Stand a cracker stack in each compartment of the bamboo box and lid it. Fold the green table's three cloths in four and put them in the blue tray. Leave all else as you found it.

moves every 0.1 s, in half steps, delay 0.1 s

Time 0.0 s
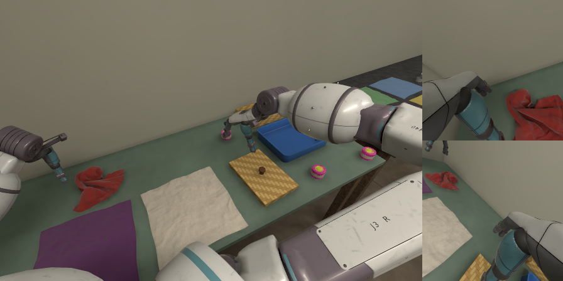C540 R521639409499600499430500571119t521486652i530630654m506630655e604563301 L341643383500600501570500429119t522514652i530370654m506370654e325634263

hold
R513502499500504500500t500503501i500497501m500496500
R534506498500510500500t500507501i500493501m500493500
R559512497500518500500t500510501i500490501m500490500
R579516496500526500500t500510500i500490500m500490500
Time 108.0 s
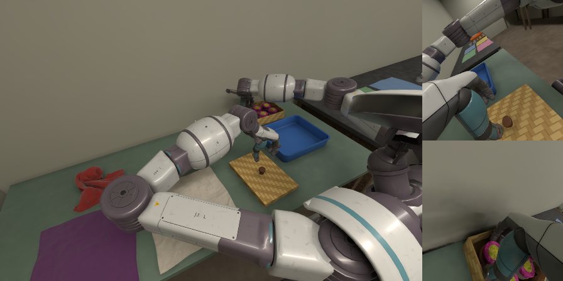C540 R546682533500600500546500589061t521516654i530597655m505598655e637614456 L551657408500600500411500454062t521483653i530401655m506401655e443611321

hold
hold
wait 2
R500478500
R500454500
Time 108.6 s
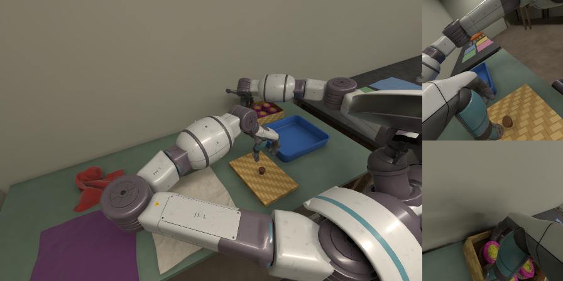C540 R546682533500600500546500589062t521515654i530597655m505598655e637614456 L551657408500600500411500454062t521483653i530401655m506401655e443611321

R500424500t500501500i500501500
R507412497t500502500e511452498
R528412490500496500500
R553430480498490499500t500502500
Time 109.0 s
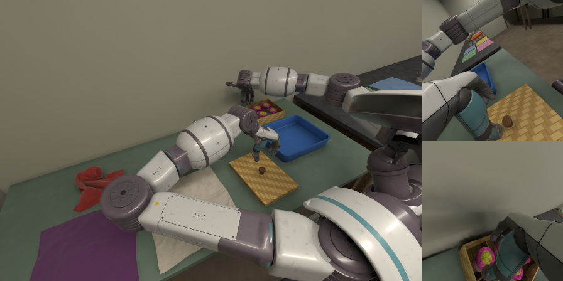C540 R547668533500600501546500589062t521516654i530598655m505598655e638608456 L550657408500600500411500454062t521483653i530401655m506401655e443611321

R577456473497486501500
R590476467499484502500e623484501
R596490465500482500500e626492496
R596490465498480499500e624496489
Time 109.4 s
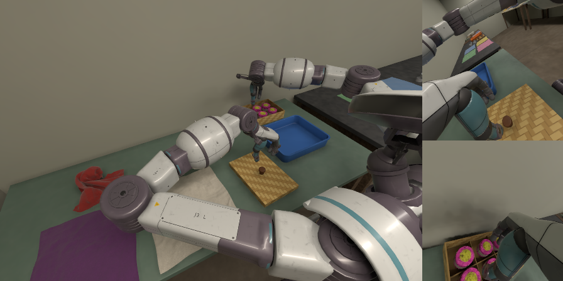C540 R561657528500600501538500592061t521517654i530598655m505598655e658602457 L551657408500600500411500454062t521483653i530401655m506401655e443611321

R595490463498482499500e621498482
R595492463497482501500e617500477
R594492461497482501500e617498470
R595492459498482499500 L500502500
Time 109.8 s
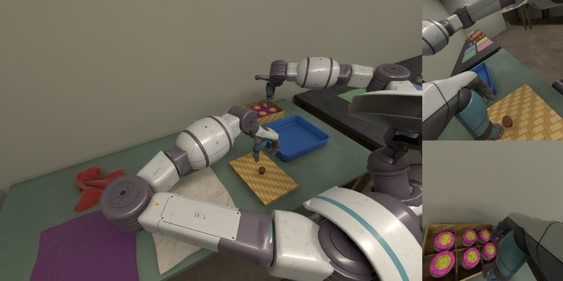C540 R581655520500600501525499597061t521517654i530598655m505598655e683601453 L550657408500600500411501454062t521483653i530401655m506401655e443611321

R590492453498482499500 L500510500
R587500446497482501500 L499522497
R583502441497482501500e602506452 L499532497
R582502439498482499500 L501540498
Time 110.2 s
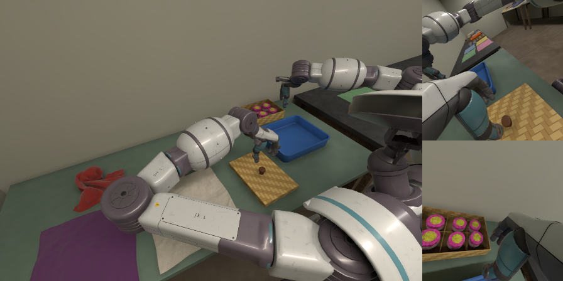C540 R600653510500600501512499599061t521517654i530598655m505598655e707602445 L551659408500600500411500454062t521483653i530401655m506401655e443612321

R580500438498482499500 L502546497
R580500438498482499500 L500546496
R580502438498482499500 L499546497500498500500e501514498
R579502439497482501500 L499544497
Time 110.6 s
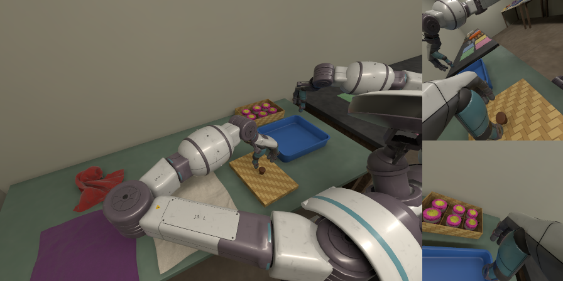C540 R617654497500600501499499600061t521517654i530598655m505598655e728605433 L551669407500600500411500454062t521483653i530401655m506401655e443617321

R576500442497482501500e582516424 L501544498
R571500446498484499500e571514422 L501540498
R554500456498488499500e556512439 L499532497
R538502470497492501500 L498522499
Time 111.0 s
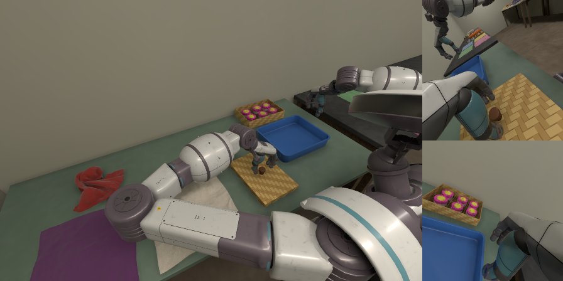C540 R633653485500600501486499599061t521517654i530598655m505598655e745609417 L551678407500600500412500453062t521483653i530401655m506401655e443620320

R519500486 L500510500
R507502497498498499500
hold
L499500502
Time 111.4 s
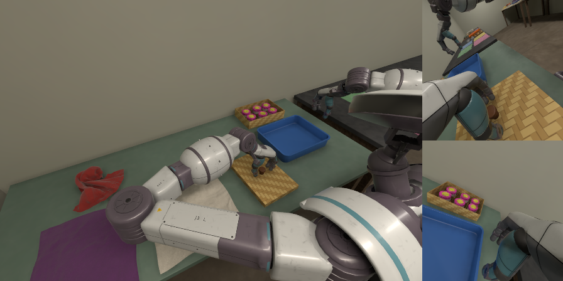C540 R638654481500600500482500598061t521517654i530598655m505598655e750611411 L551681406500600500412500453062t521483653i530401655m506401655e443621320

hold
L500500500
Lt500497500i500504500m500504500
Lt500495500i500505500m500506500
Li500505500m500506500
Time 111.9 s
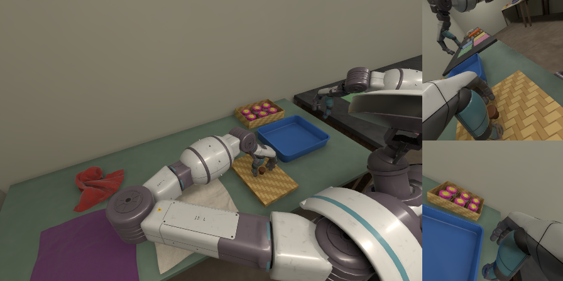C540 R638654481500600500482500598061t521517654i530598655m505598655e750611411 L551681406500600500412500453061t521483653i530402655m506401655e443621320

Lt500496500i500505500m500506500
Lt500496500i500506500m500506500
Li500506500m500506500
Lt500496500i500506500m500506500
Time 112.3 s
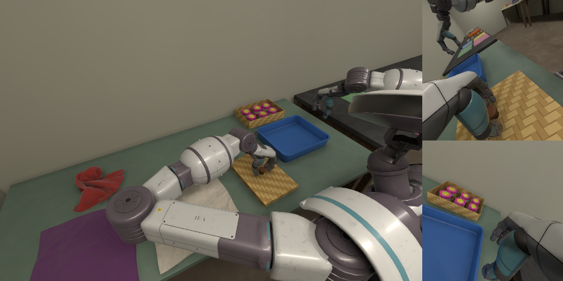C540 R638654481500600500482500598061t521517654i530598655m505598655e750611411 L551681406500600500412500453047t522477653i530409655m506410655e443621320

Lt500496500i500506500m500506500
Lt500496500i500506500m500506500
Lt500496500i500506500m500506500
Lt500496500i500506500m500506500
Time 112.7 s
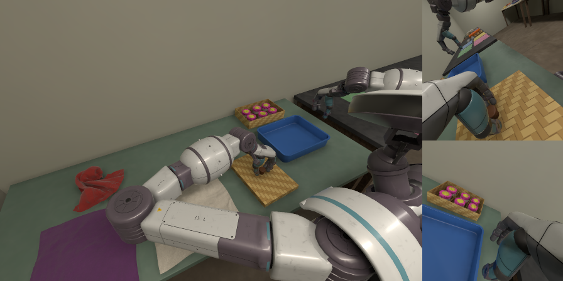C540 R638654481500600500482500598061t521517654i530598655m505598655e750611411 L551681406500600500412500453035t522473653i530417655m506417655e443621320

Lt500495500i500506500m500506500
Lt499495500i500506500m500506500
Lt499495500i500501500m500506500
Lt500494498i500505498m500502498
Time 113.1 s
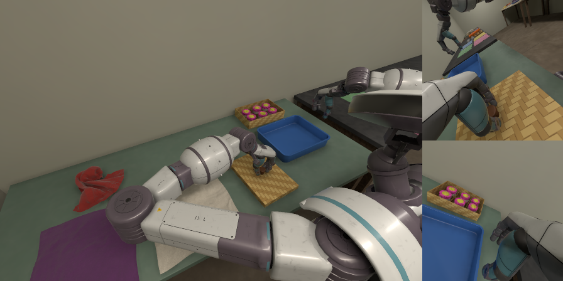C540 R638654481500600500482500598061t521517654i530598655m505598655e750611411 L551681407500600500412500453024t522469653i530423655m506424655e443621320

Lt501487497i500508497m500503497
Lt502482495i500512496m500505496
hold
Li499510497m500507498
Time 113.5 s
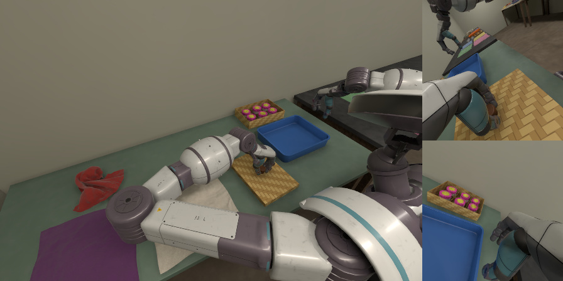C540 R638654481500600500482500598061t521517654i530598655m505598655e750611411 L551681407500600500412500453016t522463652i530427654m506426654e443621320

Lt501488497
hold
Lt500487497
hold
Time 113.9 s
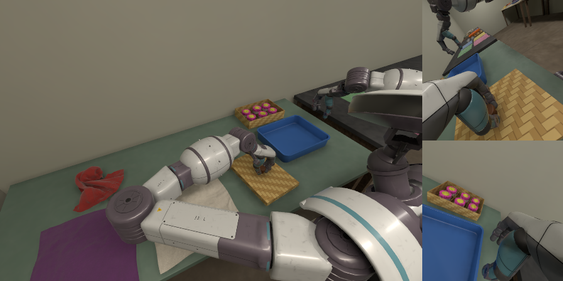C540 R638654481500600500482500598061t521517654i530598655m505598655e750611411 L551681407500600500412500453014t522463652i530428654m505427654e443621320

L500490500
L500472500
L500450500
L500430500
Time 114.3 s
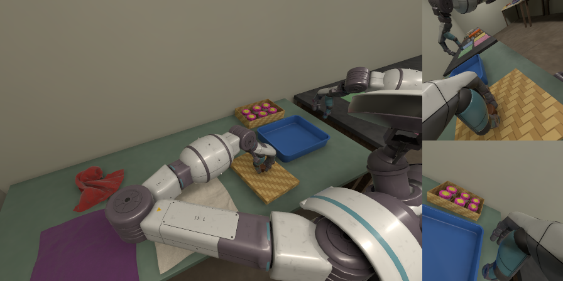C540 R638654481500600500482500598061t521517654i530598655m505598655e750611411 L551677407500600500412500453014t522463652i530428654m505427654e443620320

L500422504499496502500e500464504
L501422513500492500500e502458508
L503436525500486500500
L500460540500478500500
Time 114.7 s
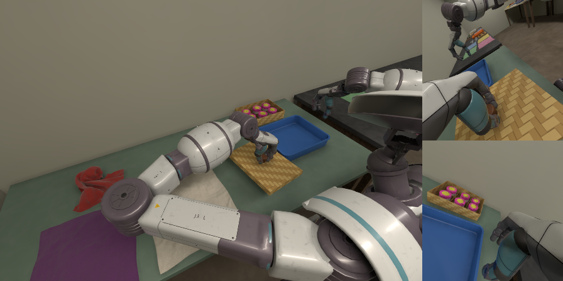C540 R638654481500600500482500598061t521517654i530598655m505598655e750611411 L551661408500600500414500450014t522463652i530428654m505427654e443613321

L500482548500472500500
L502494549500470500500
L502496549500470500500
L501496550502472501500e511484531
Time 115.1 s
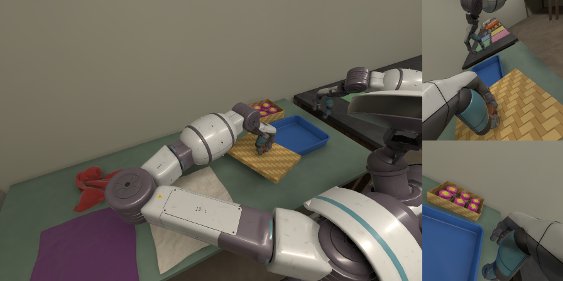C540 R638654481500600500482500598061t521517654i530598655m505598655e750611411 L551658418500600499425500433014t522463652i530428654m505427654e444610326

L501496550502472501500e511482531
L502496549502472501500e511484531
L502500549502470501500e513490535
L501498550502470501500e513490535
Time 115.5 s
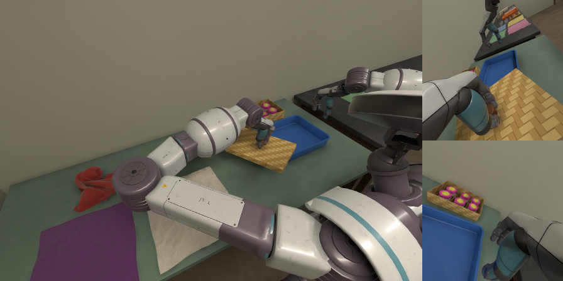C540 R638654481500600500482500598061t521517654i530598655m505598655e750611411 L551657428500600499441500419014t522463652i530428654m505427654e447607333

L502498549500472500500e515490536
L502496549502472501500
L502498549502470501500
L502500549502470501500
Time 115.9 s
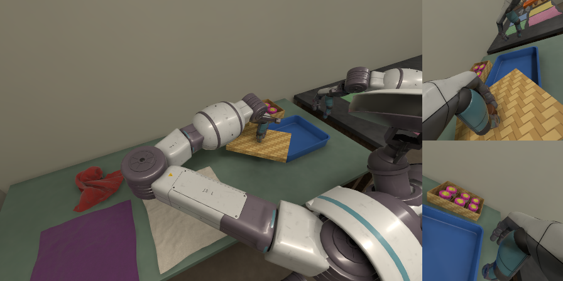C540 R638654481500600500482500598061t521517654i530598655m505598655e750610411 L552657439500600500459500409014t522463652i530428654m505427654e450604341

L503498552502472501500
L503496554502472501500e524488544
L507496559502472501500t499487496m501505498e528486549
L510498566502472501500e535488556
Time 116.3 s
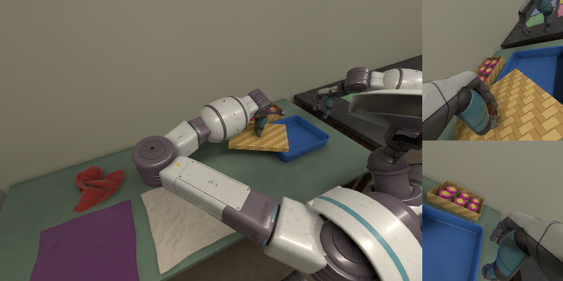C540 R638654481500600500482500598061t521517654i530598655m505598655e750610411 L552656450500600500480500402014t522463652i530428654m505427654e455603350

L514500571500472500500e541490562
L515500576500472500500
L517502580501472503500
L519498581501472503500
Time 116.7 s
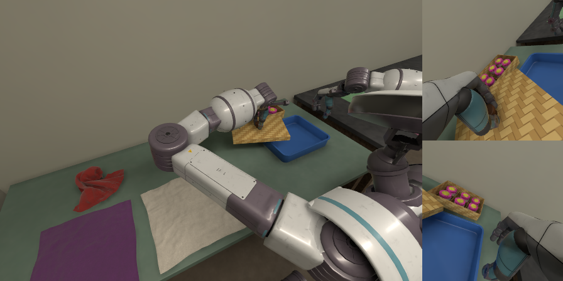C540 R638654481500600500482500598061t521517654i530598655m505598655e750611411 L555656466501600499500499400014t521463652i530428654m506427654e463601363

L520498580502474501500e559494567
L519498578502474501500e560494562
L519500578502474501500e560492558
L517500580502472501500e566494559
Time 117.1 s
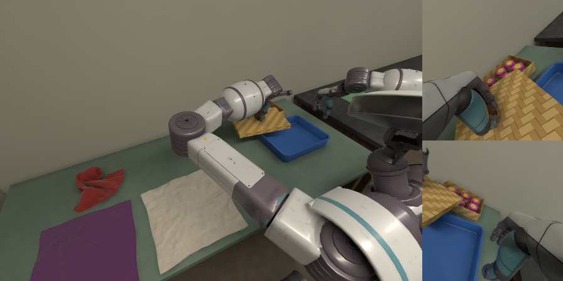C540 R638654481500600500482500598061t521517654i530598655m505598655e750611411 L560656485501600499522499402014t521463652i530429654m506427654e479600380

L517500580502474501500e567496555
L517500580502478501500
L517500580503482502500
L519504578502488501500
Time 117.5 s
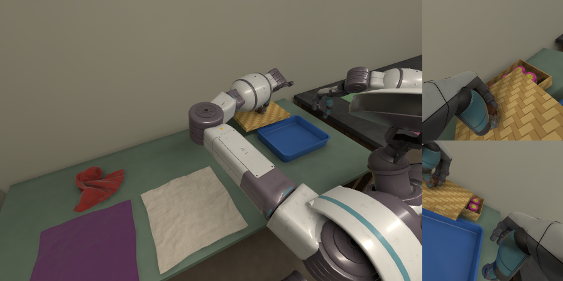C540 R638654481500600500482500598061t521517654i530598655m505598655e750610411 L563656500501600499537499407014t521463652i530429654m506427654e490599389

L517502580
L517504580e570506543
L517504580e572504539
L517502580
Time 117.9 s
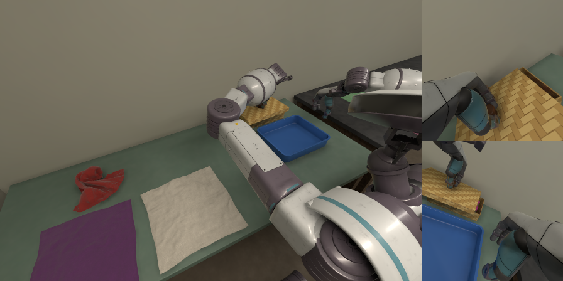C540 R638654481500600500482500598061t521517654i530598655m505598655e750610411 L567657516501600499540499408014t521463652i530429654m506427654e505602398

L517504577
L516512572
L510520554
L506526528
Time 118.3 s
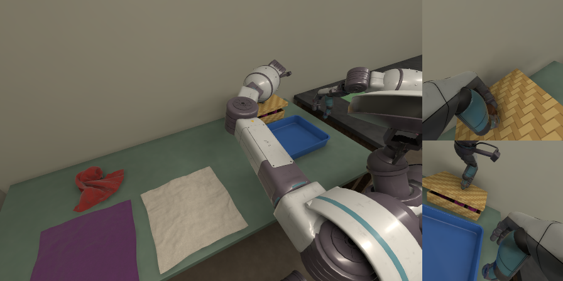C540 R638654481500600500482500598061t521517654i530598655m505598655e750611411 L570659532501600499540499408014t521463652i530429654m506427654e521605406

L502522508
L497510501502500501500
L498502499502500501500
hold
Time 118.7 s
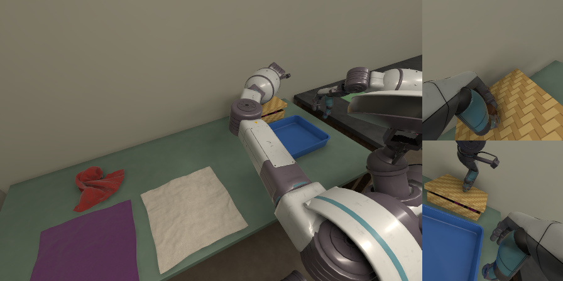C540 R638654481500600500482500598061t521517654i530598655m505598655e750611411 L570662534500600500540500409014t521463652i530429654m506427654e526608407

hold
L503504499
L503508499501502503500
L504512498
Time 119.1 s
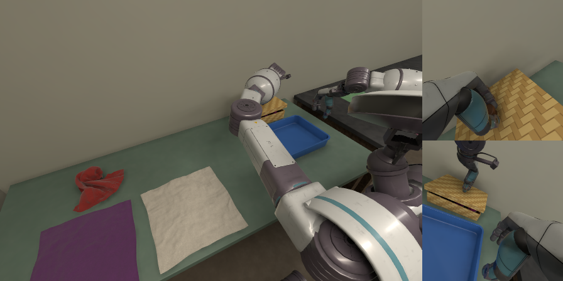C540 R638654481500600500482500598061t521517654i530598655m505598655e750611411 L571663534500600500540500408014t521463652i530429654m506427654e525608407

L506514499501504503500e502500501
L503514499
L503508499501502503500
hold
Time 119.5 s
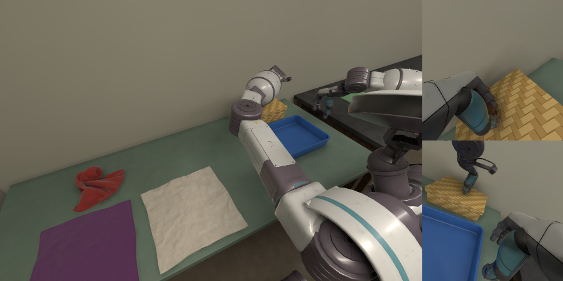C540 R638654481500600500482500598061t521517654i530598655m505598655e750611411 L571666534498600501538501408014t521463652i530429654m506427654e526609407

hold
hold
L498502499
L497506501t501486496i500508497
L497512501
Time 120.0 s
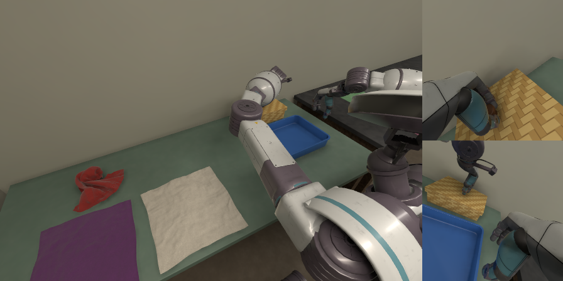C540 R638654481500600500482500598061t521517654i530598655m505598655e750611411 L571666534497600501538502407014t521463652i530429654m506427654e526609407

L500514500
L500514500
L500512500e497518498
L500514500e497524498
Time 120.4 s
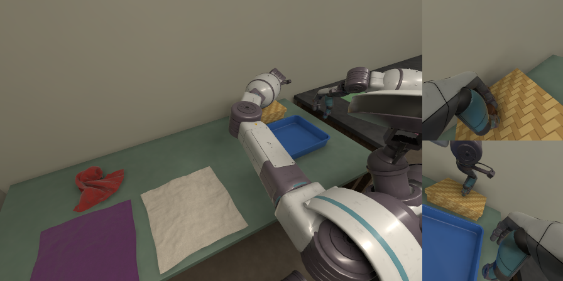C540 R638654481500600500482500598061t521517654i530598655m505598655e750611411 L571669534497600501538502407014t522463652i530428654m506427654e525611407

L500514500e498524499
L500510500
L501506498
hold
